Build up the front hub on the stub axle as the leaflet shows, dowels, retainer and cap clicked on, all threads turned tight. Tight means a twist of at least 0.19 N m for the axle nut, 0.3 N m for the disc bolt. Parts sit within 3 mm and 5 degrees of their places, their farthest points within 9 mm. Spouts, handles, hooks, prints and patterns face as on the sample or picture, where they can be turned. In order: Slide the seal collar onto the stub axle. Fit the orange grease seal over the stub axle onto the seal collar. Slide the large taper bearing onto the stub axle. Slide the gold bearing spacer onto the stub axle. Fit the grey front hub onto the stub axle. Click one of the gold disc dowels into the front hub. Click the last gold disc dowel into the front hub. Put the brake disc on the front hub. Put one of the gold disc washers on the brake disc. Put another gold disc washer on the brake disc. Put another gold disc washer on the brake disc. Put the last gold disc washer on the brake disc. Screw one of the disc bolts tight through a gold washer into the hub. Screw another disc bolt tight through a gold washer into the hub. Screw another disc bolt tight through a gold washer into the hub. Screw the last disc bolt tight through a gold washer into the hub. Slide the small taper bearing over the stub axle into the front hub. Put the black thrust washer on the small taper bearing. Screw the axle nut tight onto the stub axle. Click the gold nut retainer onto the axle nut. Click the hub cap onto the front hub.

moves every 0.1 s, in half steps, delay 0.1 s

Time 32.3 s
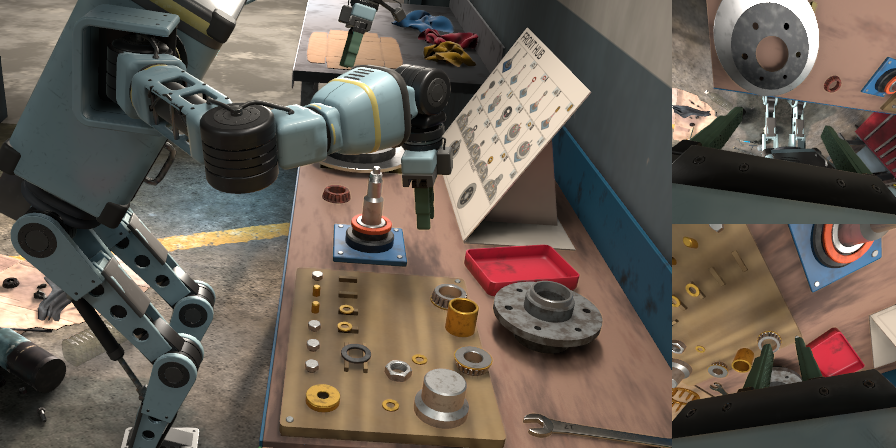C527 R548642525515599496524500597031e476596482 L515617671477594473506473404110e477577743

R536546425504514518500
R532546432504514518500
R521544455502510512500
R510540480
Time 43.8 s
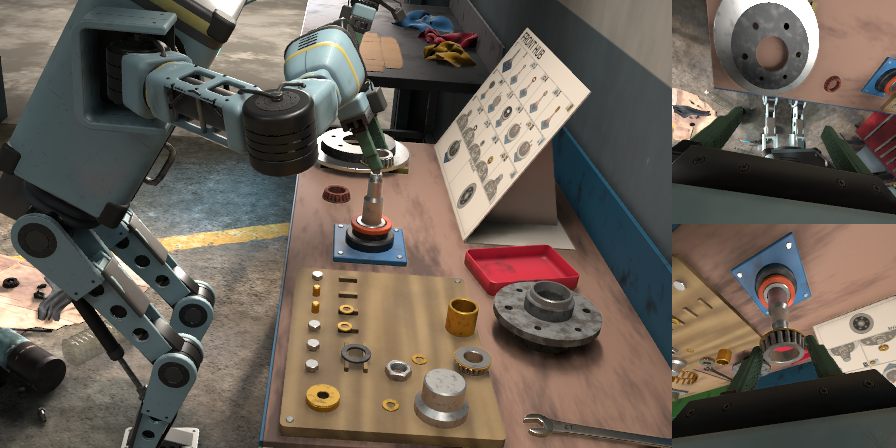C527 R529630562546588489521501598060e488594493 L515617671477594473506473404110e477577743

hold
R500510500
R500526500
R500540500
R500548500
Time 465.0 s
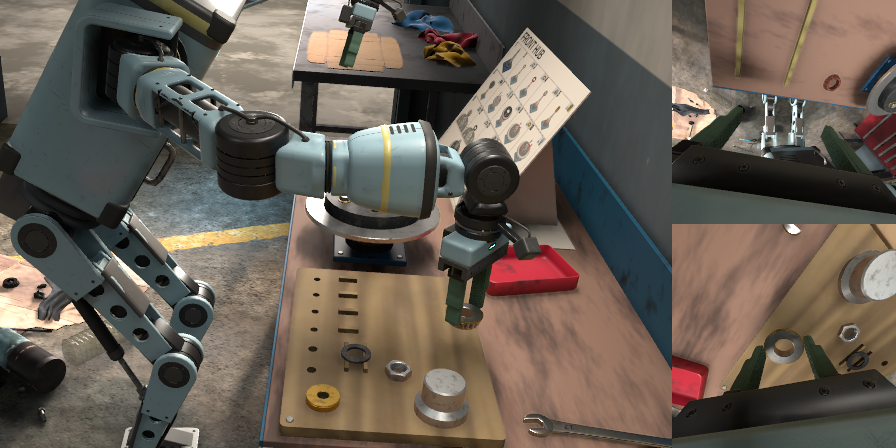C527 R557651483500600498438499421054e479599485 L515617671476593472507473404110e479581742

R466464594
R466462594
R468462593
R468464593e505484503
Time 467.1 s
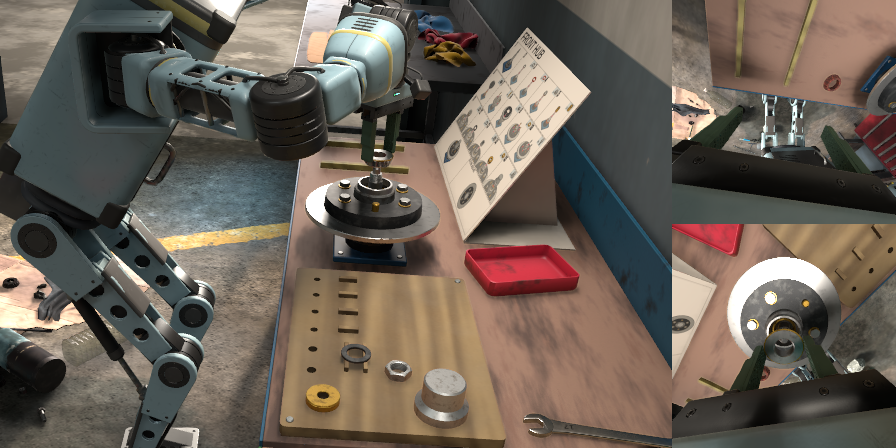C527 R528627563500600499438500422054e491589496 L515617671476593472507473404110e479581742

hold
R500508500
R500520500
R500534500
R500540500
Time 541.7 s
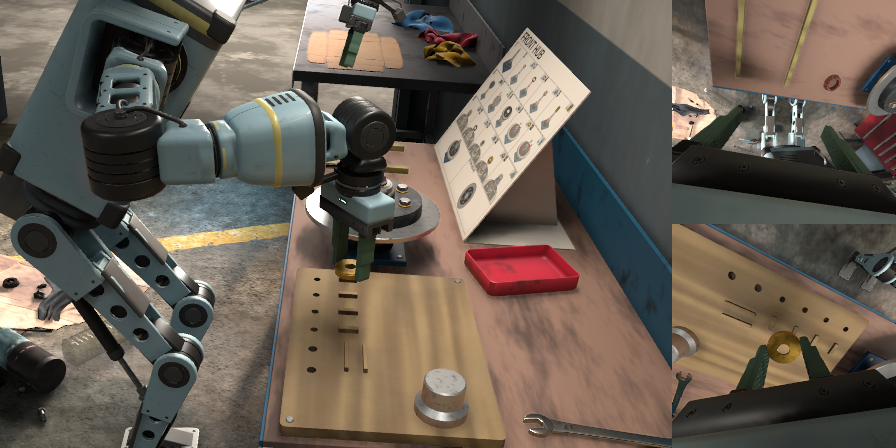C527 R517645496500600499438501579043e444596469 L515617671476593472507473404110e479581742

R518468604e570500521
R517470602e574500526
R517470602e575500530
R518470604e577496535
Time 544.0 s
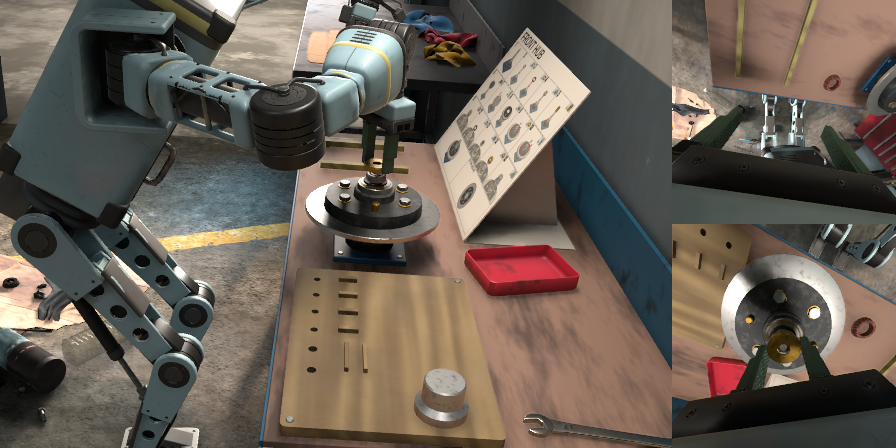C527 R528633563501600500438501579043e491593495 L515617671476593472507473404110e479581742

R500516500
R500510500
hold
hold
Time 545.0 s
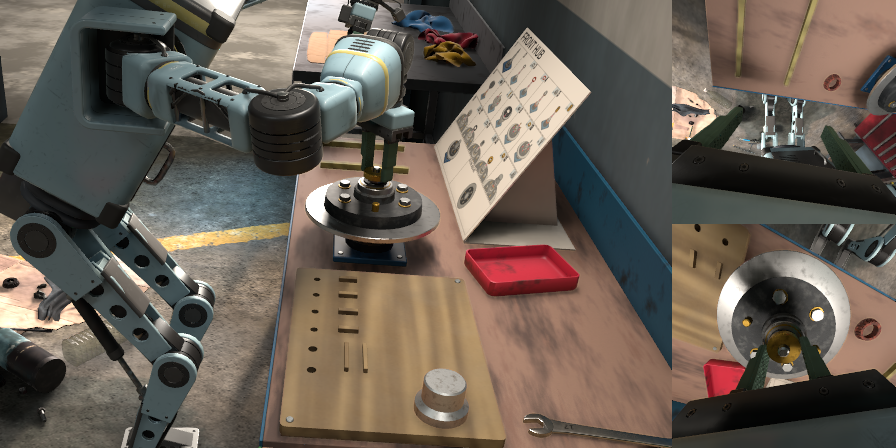C527 R528636563501600500438501579043e490594495 L515616671476593472507473404110e479581742

R498532501
hold
R498528501
hold
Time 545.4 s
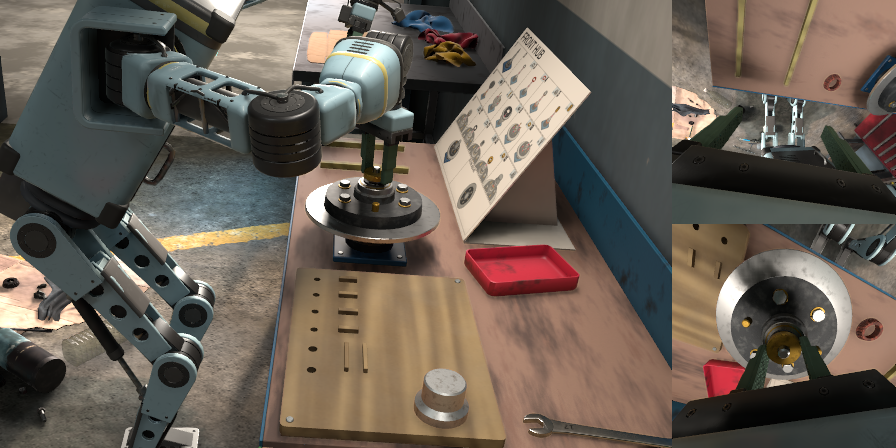C527 R528637563502600500438501579044e490595495 L515617671476593472507473404110e479581742

hold
R498522501
R498516501
R498512501
R498506501
R498500501
R498496501
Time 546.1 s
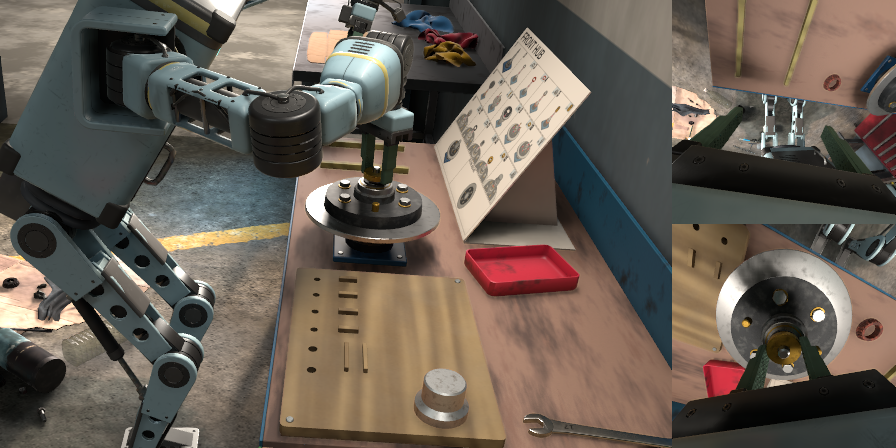C527 R528637563502600500438501579043e490595495 L515617671476593472507473404110e479581743

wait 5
R498496501501500502514
hold
hold
hold
hold
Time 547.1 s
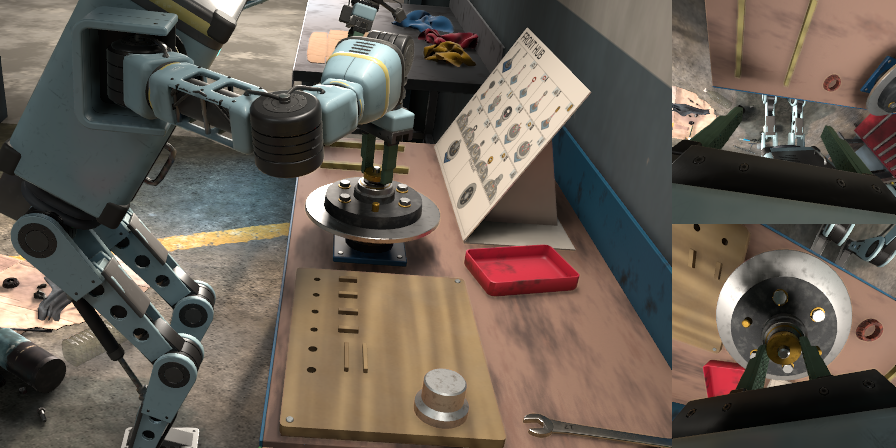C527 R528637563501600499438501579043e490595495 L515617671476593472507473404110e479581742

hold
hold
hold
hold
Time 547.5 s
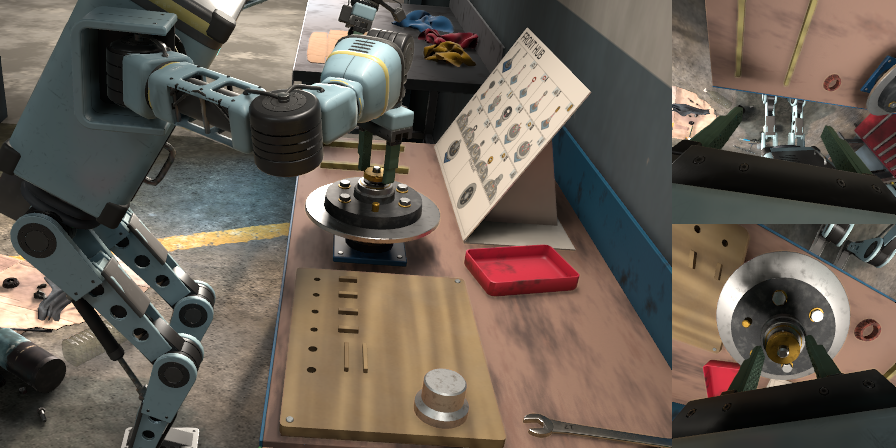C527 R527636563501600500438501579057e490594495 L515616671476593472507473404110e479581742

R500500500
hold
hold
R501476497500502500500
R503456489500504500513
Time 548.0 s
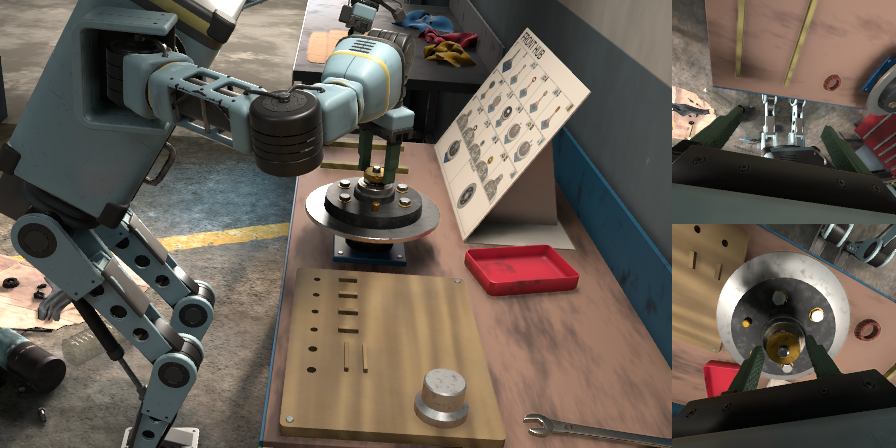C527 R527636563500600500439501579057e490595495 L515617671476593472507473404110e479581742

R507456458502514499500
R511468427501522497500e459484459
R514488409501524497500e451488455
R515504406499524498500
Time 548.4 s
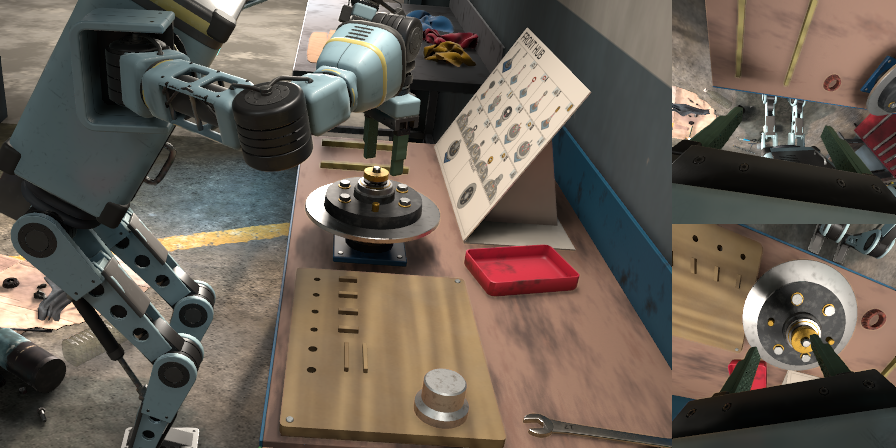C527 R529627551502600500448501586070e486591490 L515616671476593472507473404110e478581743

R517516404499526498500
R517520399499528498500
R518524395499530498500
R516524396499528498500
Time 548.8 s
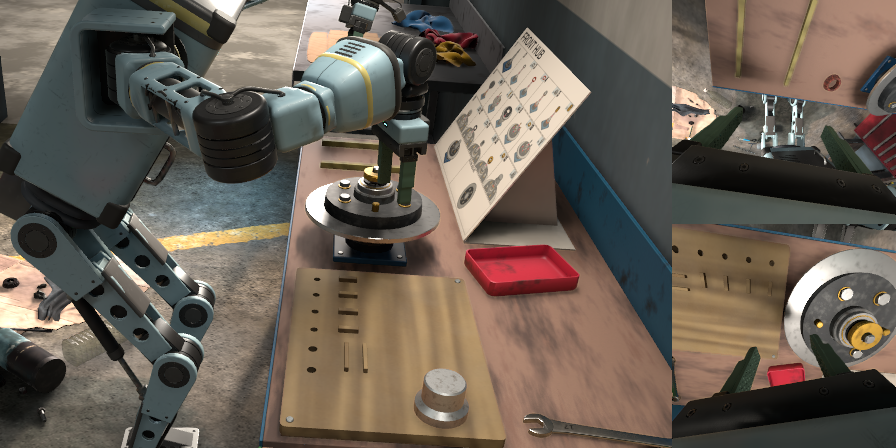C527 R533631530503600500467501594070e474592481 L515617671476593472507473404110e479581743

R516524396499528498500
R518524397499528498500
R518524395499528498500
R518522395499528496500
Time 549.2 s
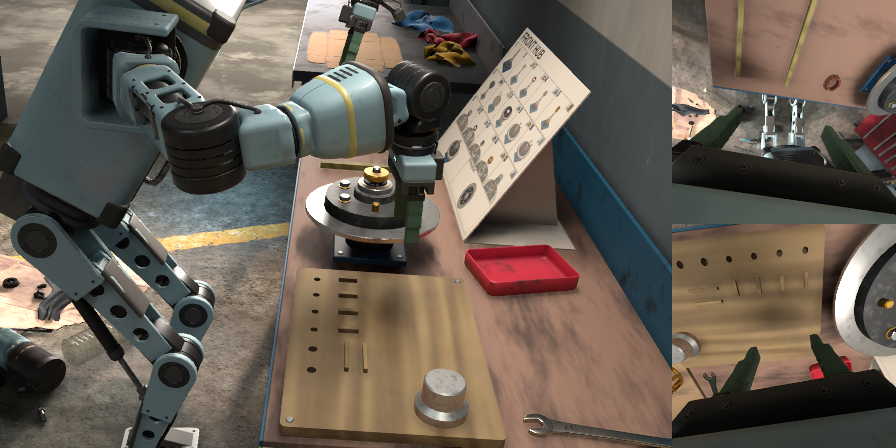C527 R537636507504600499488501599070e465594476 L515617671476593472507473404110e479581743

R518522395499528496500
R516524396499528498500e490498495
R516524396499528498500
R518522395499528496500
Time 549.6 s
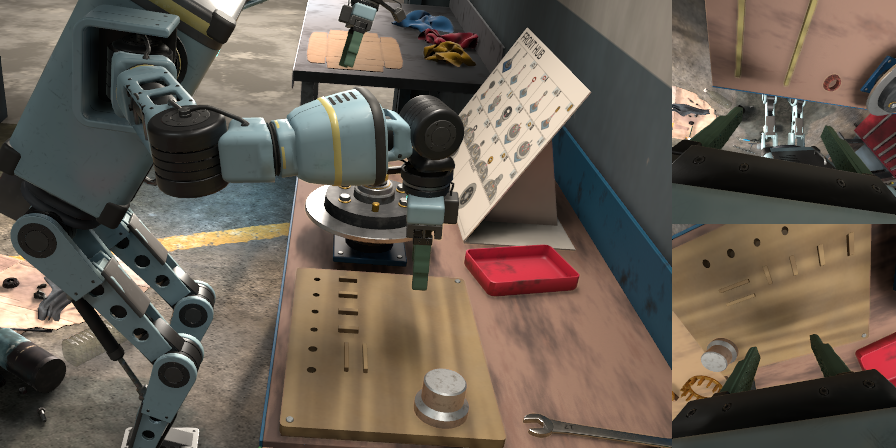C527 R541642484505600499510501600070e461595474 L515617671476593472507473404110e479581743

R518524395499528496500
R518524397499528496500
R517524399499526498500
R517520406499524498500
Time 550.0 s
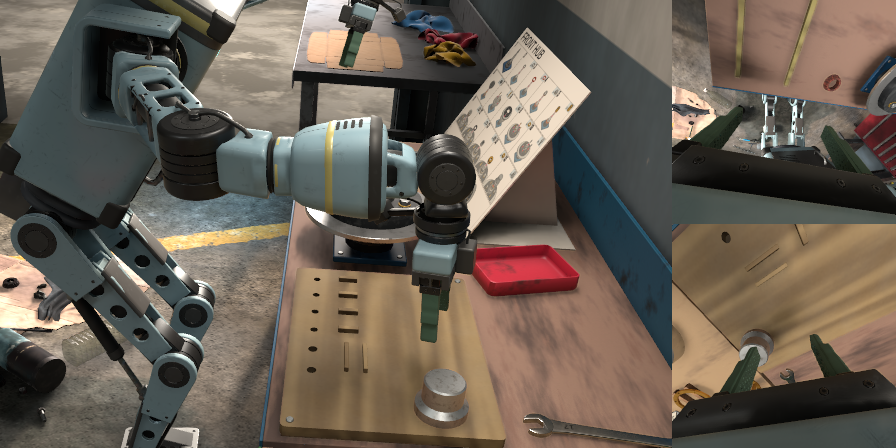C527 R545647461507600497531501595070e464596475 L515617671476593472507473404110e479581742

R515516425499520498500
R513512449497514499500
R506506475497508499500
hold
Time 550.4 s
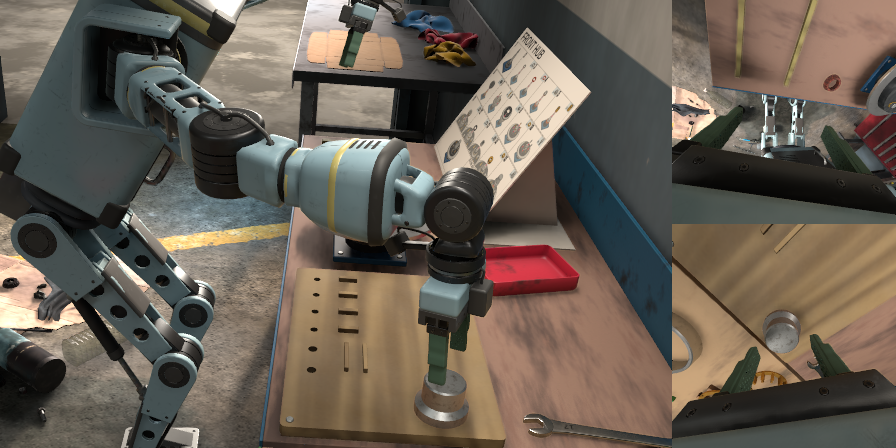C527 R548650446507600496543500590070e473597480 L515617671476593472507473404110e479581742

hold
hold
hold
hold
hold
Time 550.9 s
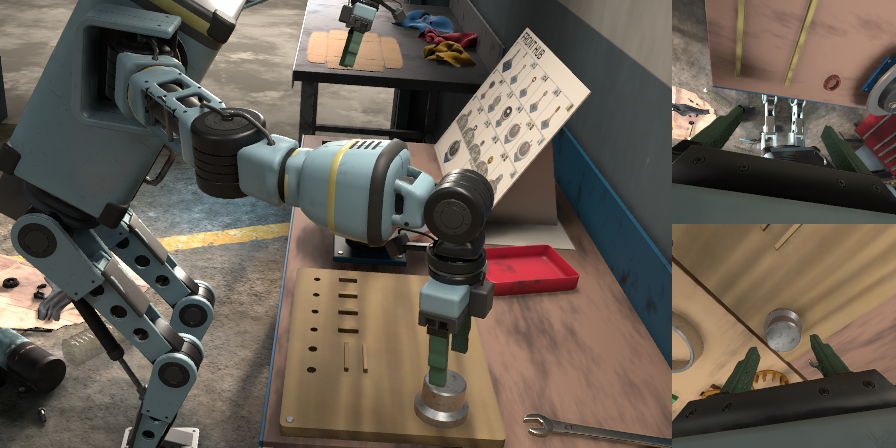C527 R548650446507600496544501590070e473597480 L515617671476593472507473404110e479581742

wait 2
R502520499500500500496
R504538499
R504546499
R502540499
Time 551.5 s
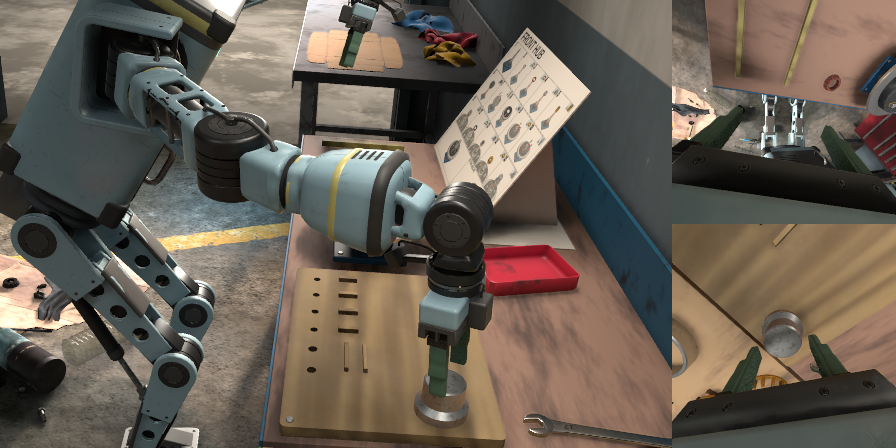C527 R548655446507600496543500590066e474599481 L515617671476593472507473404110e479581742

R498528501
R500516500
R500508500
hold
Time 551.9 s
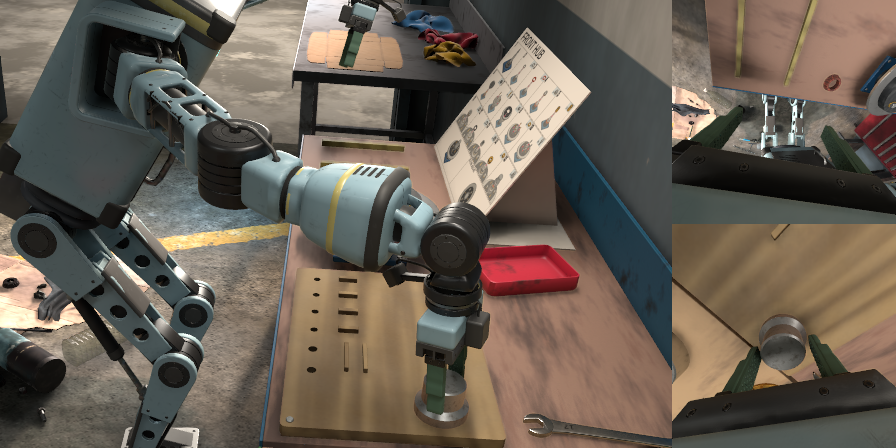C527 R548661446507600496543500590066e474601482 L515617671476593472507473404110e479581742

hold
R500500500500500500460
R500500500500500500460
R500500500500500500460
R500500500500500500490
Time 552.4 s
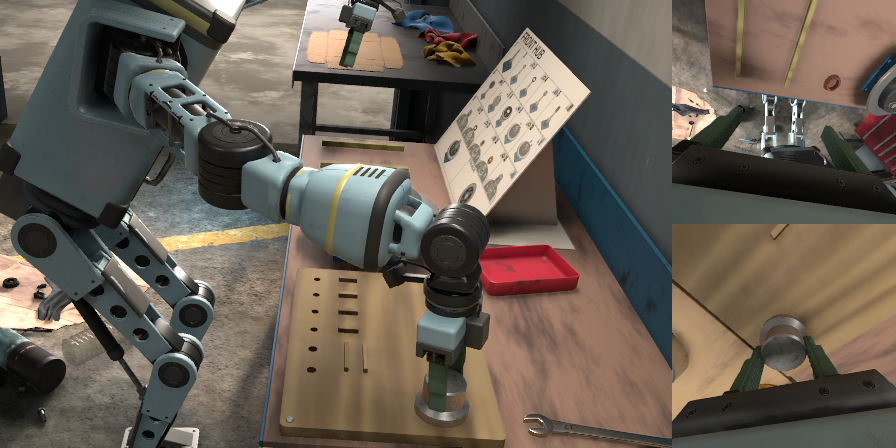C527 R548661446507600496543500590054e474602482 L515617671476593472507473404110e479581742

R500500500500500500490
R500500500500500500490
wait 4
R499476504500496500500
R498452513500494500500
R493446542
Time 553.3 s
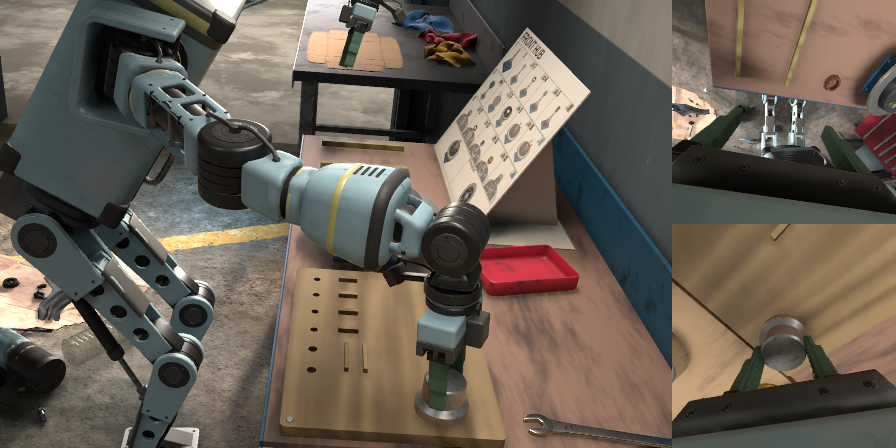C527 R548660446507600496542501591054e474601481 L515617671476593472507473404110e479581742

R487452570500498500500
R485460587e456484475
R485464600e462482481
R483468607
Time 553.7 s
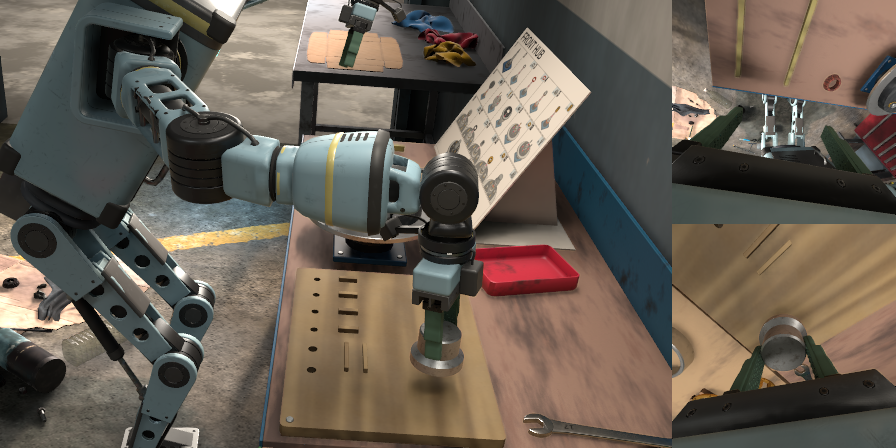C527 R546649459508600495541501591054e465597476 L515617671476593472507473404110e479581742

R483468607
R485468606
R484468604
R482468605
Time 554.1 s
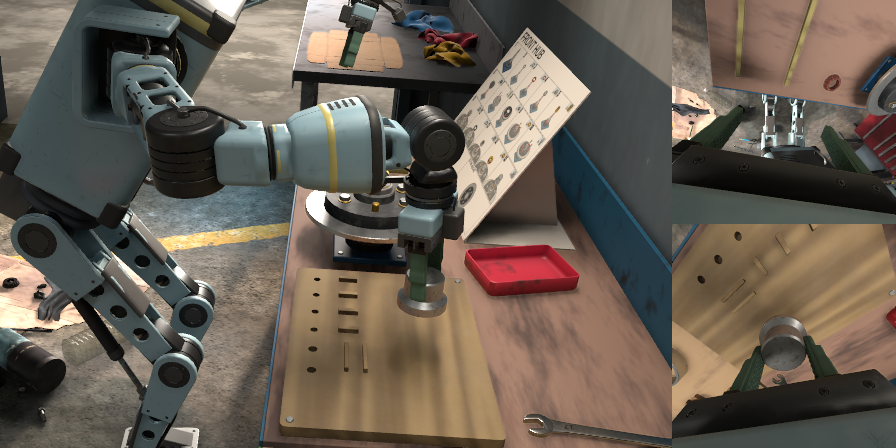C527 R542642482508600495541501591054e460595474 L515617671476593472507473404110e479581742

R483466607
R485468606
R485468606e533488516
R485468606e533486516
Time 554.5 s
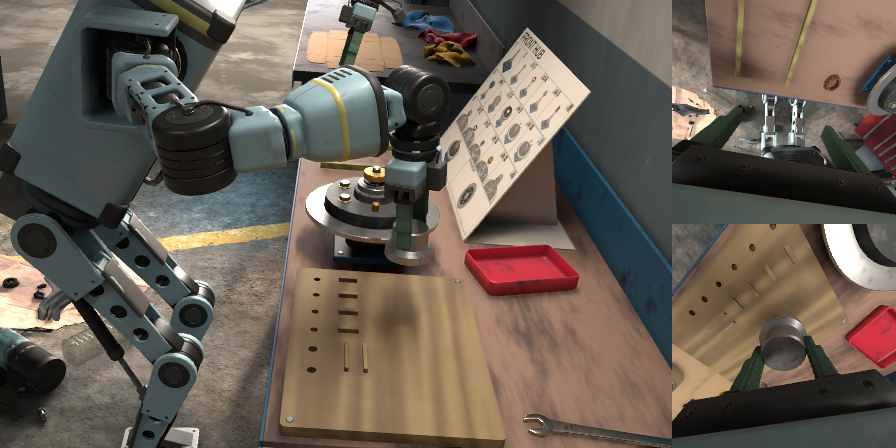C527 R538635505508600495541501591054e464594475 L515617671476593472507473404110e479581742

R484468604
R484470604
R484466604
R484468604
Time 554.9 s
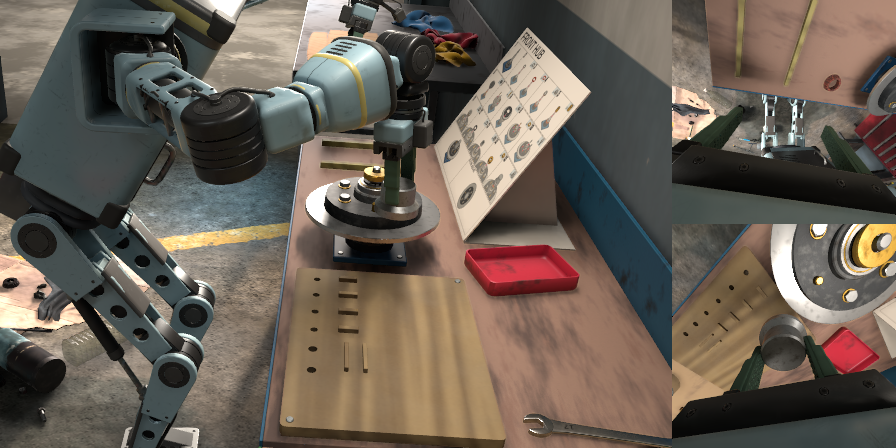C527 R534628528508600495541501591054e473592480 L515617671476593472507473404110e479581742

R484468604e554478543
R483476602e552462548
R485486600e547468547
R487504576e535486537
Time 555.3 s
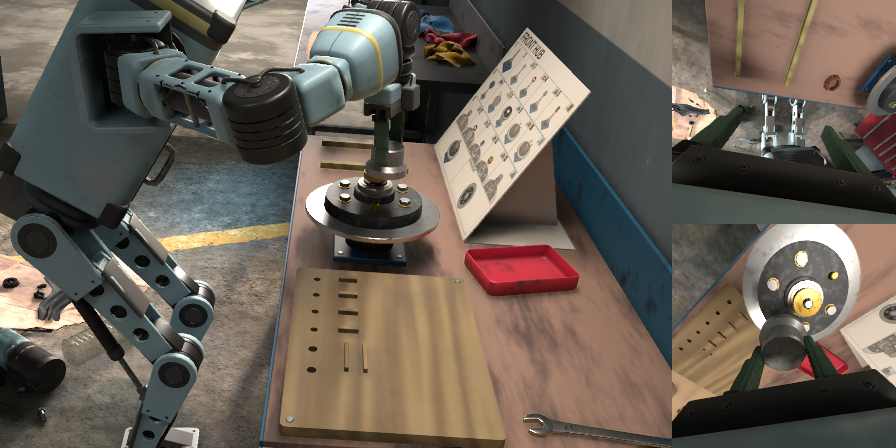C527 R531621551508600495541501591054e485586490 L515617671476593472507473404110e479582742

R492520547
R496518520
hold
R500500500
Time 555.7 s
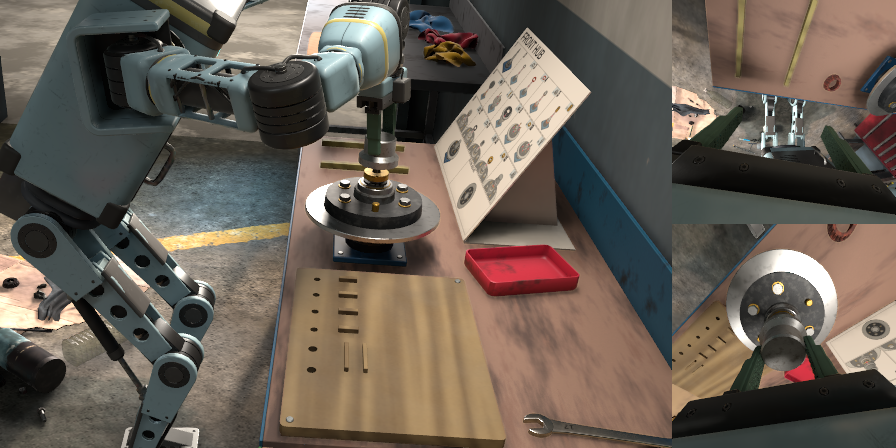C527 R528624562508600495541501591054e490585496 L515617671476593472507473404110e479582742

hold
hold
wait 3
R500512500
R500524500
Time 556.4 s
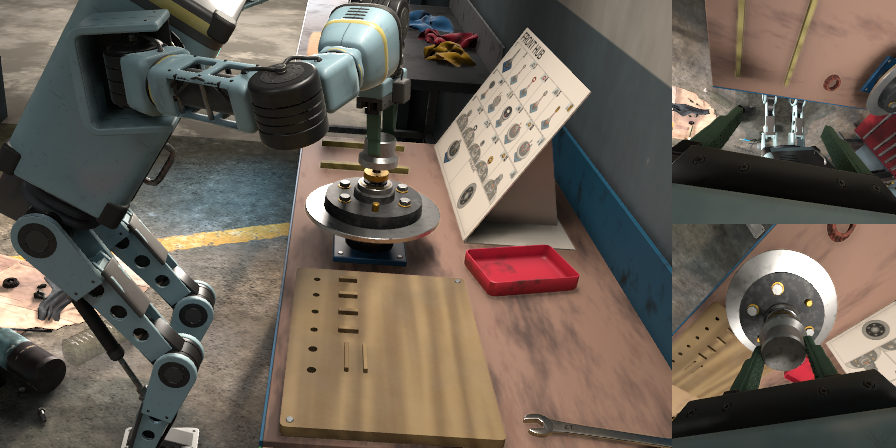C527 R529624562508600495541501591054e490585496 L515617671476593472507473404110e479582742

R500530500
R500530500
R499530498
R500528500
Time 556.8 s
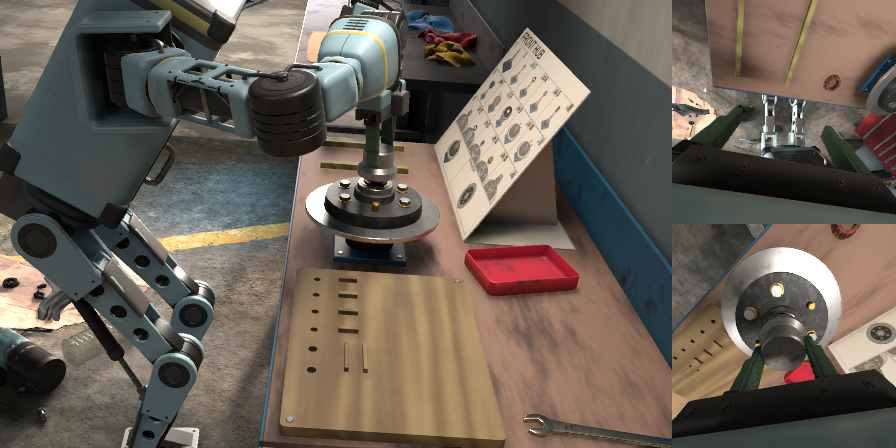C527 R528630562508600495541501591054e490588495 L515617671476593472507473404110e479582742

R500524500
R500520500
hold
hold
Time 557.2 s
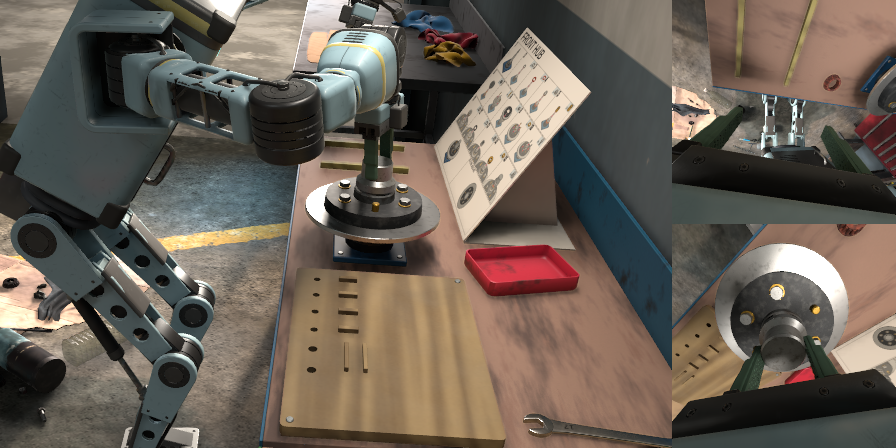C527 R528635562508600495541501591054e490591495 L515617671476593472507473404110e479582742

hold
R500506500
R500512500
R500516500
R502522499
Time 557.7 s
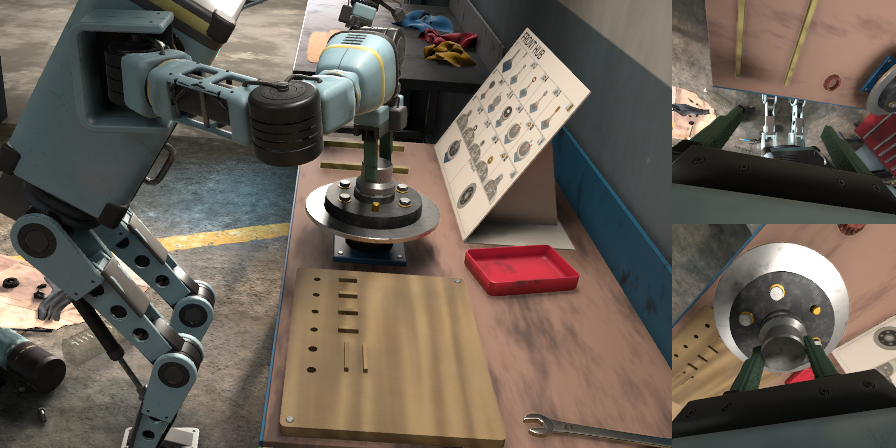C527 R528636562509600495541501591054e490591495 L515616671476593472507473404110e479581742

R502528499
R502530499
hold
hold
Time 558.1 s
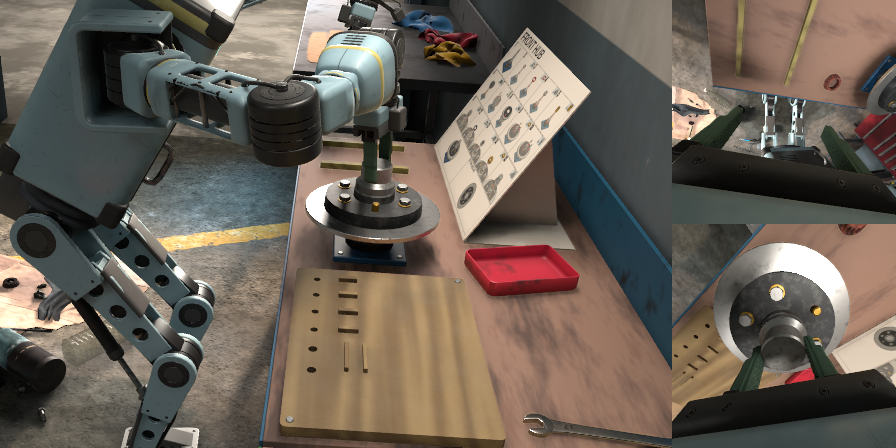C527 R528636562509600495541501591054e490591495 L514616671476593472507473404110e479581742

R502524499
R502518499
R502512499
R502506499
R502500499
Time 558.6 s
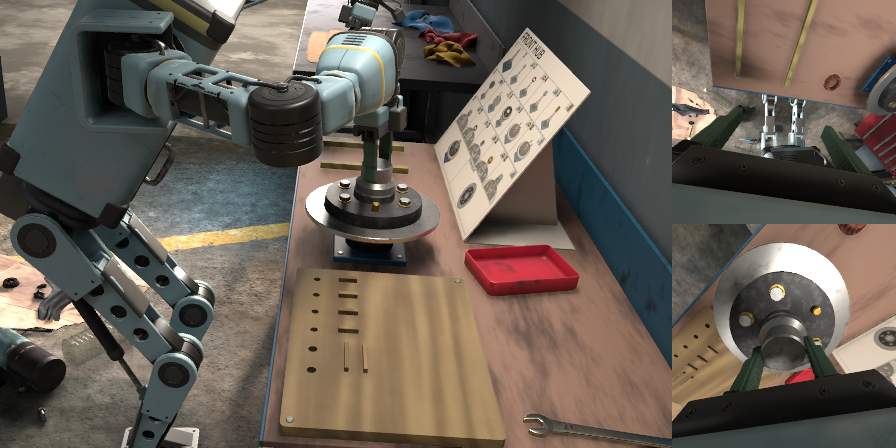C527 R528636562509600495541501591054e490591495 L515617671476593472507473404110e479582742

R502494499
hold
hold
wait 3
R502494499501500502515
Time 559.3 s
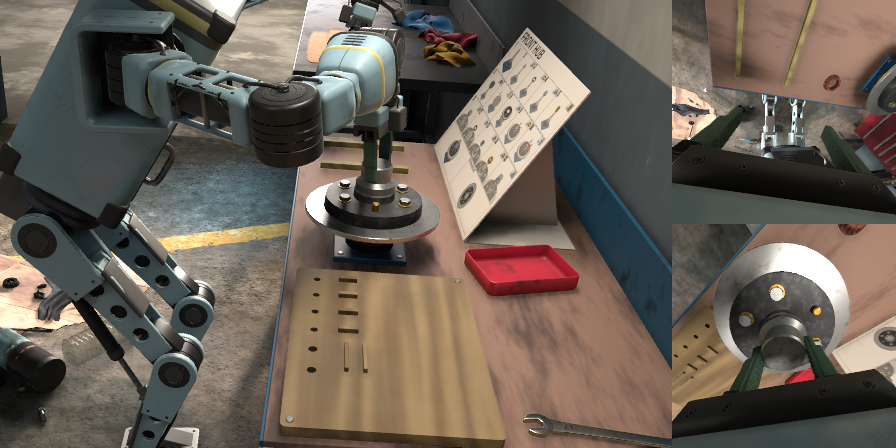C527 R528636562509600495541501591054e490591495 L515616671476593472507473404110e479581742

hold
hold
R499500503500500500500
hold
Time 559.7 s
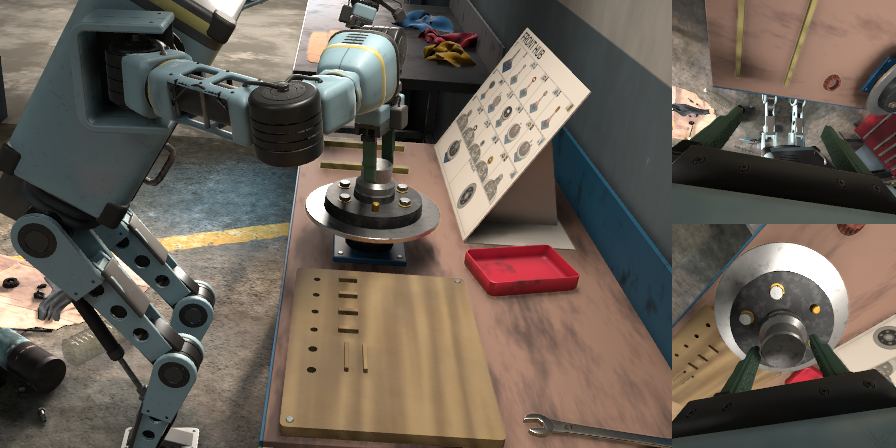C527 R529635562508600496541501591069e490591495 L515617671476593472507473404110e479581742

R500500500
hold
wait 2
R500480500
R500458500e501476504
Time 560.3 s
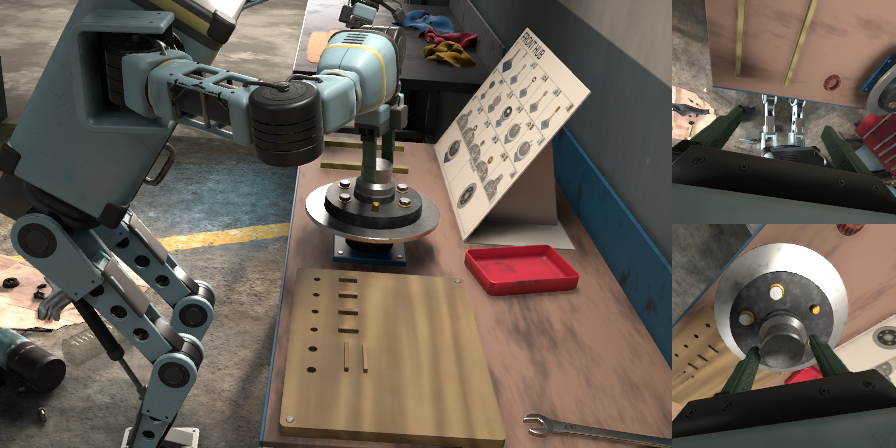C527 R528635562508600496541501591069e490591495 L515617671476593472507473404110e479582742

R506434498e502464506
R513420494500500500540e503458509
R525414487500500500540e501450510 Le498500501
R537416484500500500537e497442511
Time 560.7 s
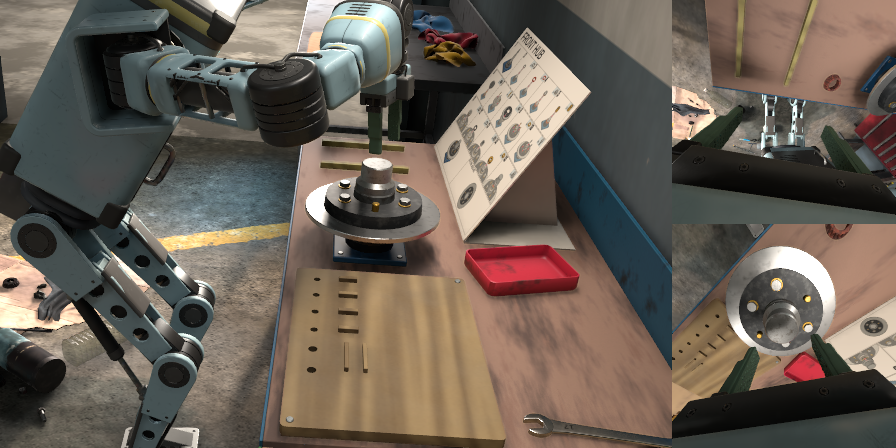C527 R531619561509600495541501591080e490584496 L515617671476593472507473404110e479582742

R540420482e494434515
R539426483e493434517
R529442486e494452515
R520462491e497472511
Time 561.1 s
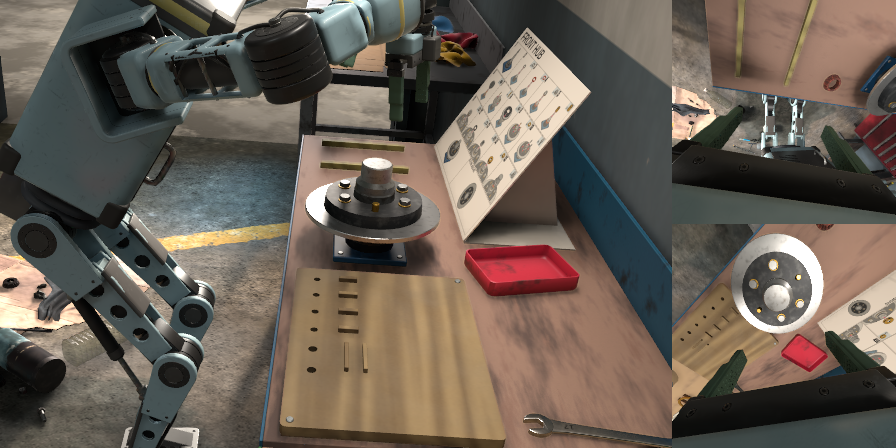C527 R539602557508600495541501591110e490571499 L515616671476593472507473404110e478581742

R511482494e500488506
hold
R502500499
hold
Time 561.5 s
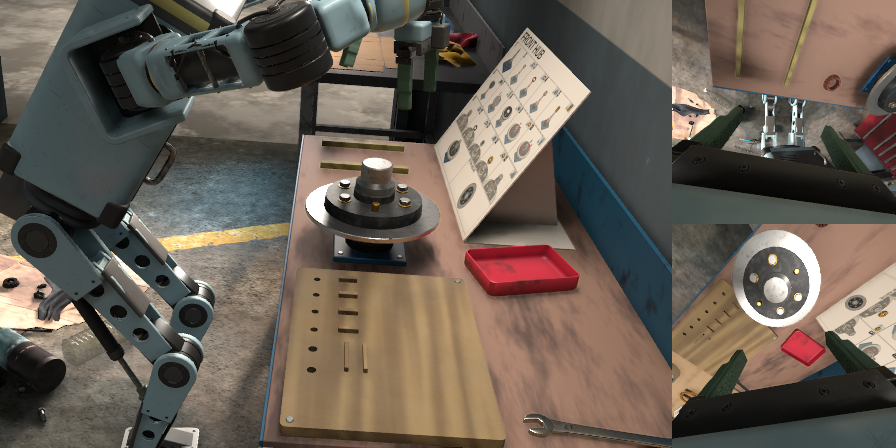C527 R541599556508600495541501591110e489567501 L515617671476593472507473404110e478581742

hold
hold
hold
hold
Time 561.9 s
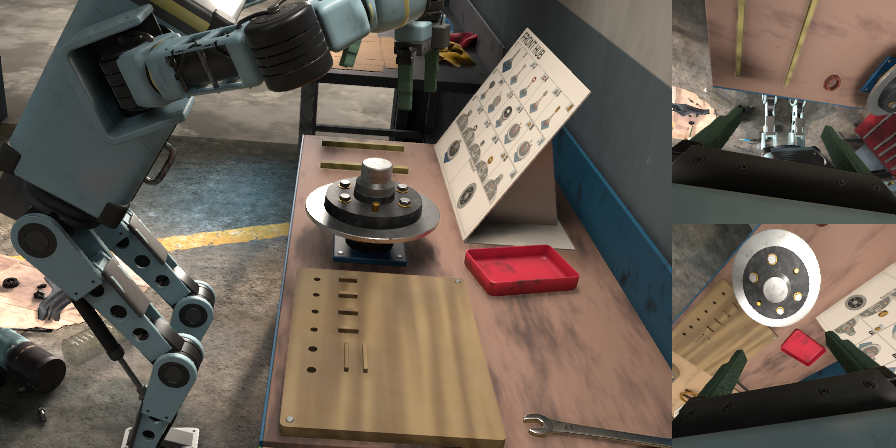C527 R541599556508600495541501591110e489567501 L515617671476593472507473404110e478581742

hold
hold
hold
hold
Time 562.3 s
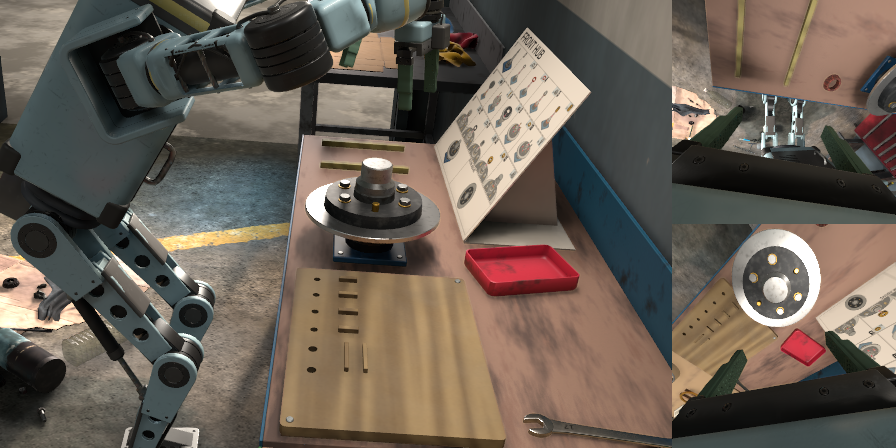C527 R541599556508600495541501591110e489567501 L515617671476593472507473404110e478581742

done
